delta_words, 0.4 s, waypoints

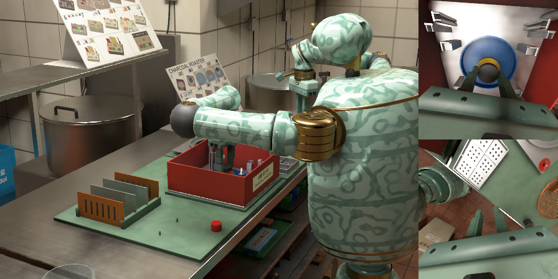R 315 530 1831, 1 100 0, -41 0 91, 25. L 44 632 1607, -1 100 0, 63 1 78, 43. Base. Camera 1567, 0 32 95, 100 1 0

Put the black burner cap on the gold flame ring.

R right 0 L down 9 tipaway 0 close 7 B500500500
